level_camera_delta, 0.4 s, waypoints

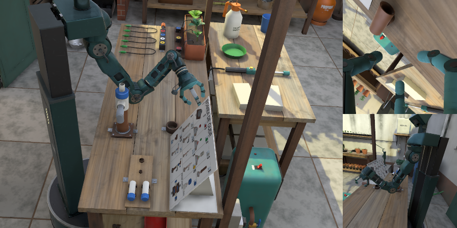R 206 1135 1442, 51 85 -13, -19 26 95, 68, tips 0 -42 152, 37 21 152, -37 21 152. Base. Camera 1253, 5 65 76, 100 -7 0

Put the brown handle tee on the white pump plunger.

R528520456474537538499t500501501i500501500m500500500 B500500500
